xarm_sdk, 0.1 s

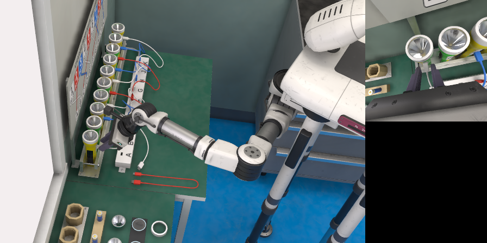R 690 451 914, 52 28 -81, 47 -88 0, 24. Base. Camera 24 1297 2285, 28 -60 -75, -84 -53 12
arm.set_servo_cartesian([689.5, 451.2, 914.1, -179.9, -35.8, 27.9])
arm.set_gripper_position(188)
base.move(0.0, 0.0, 0.0)

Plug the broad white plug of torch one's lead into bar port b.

arm.set_servo_cartesian([671.7, 436.4, 929.3, -180.1, -34.4, 33.3])
arm.set_gripper_position(250)
